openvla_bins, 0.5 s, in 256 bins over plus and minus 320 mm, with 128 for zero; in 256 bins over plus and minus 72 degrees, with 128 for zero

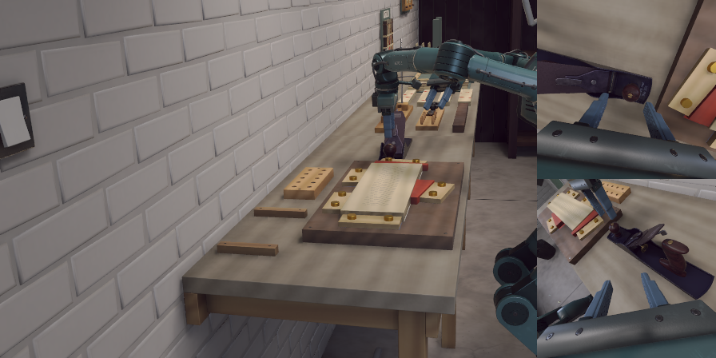R 538 -238 2160, -46 84 -29, -58 -4 82, 50. L 364 -150 2003, 13 90 42, -28 44 -85, 62. Base. Camera 523, -6 -96 -27

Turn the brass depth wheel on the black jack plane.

114 142 122 112 159 141 209 129 144 132 128 127 128 144 128 128 128
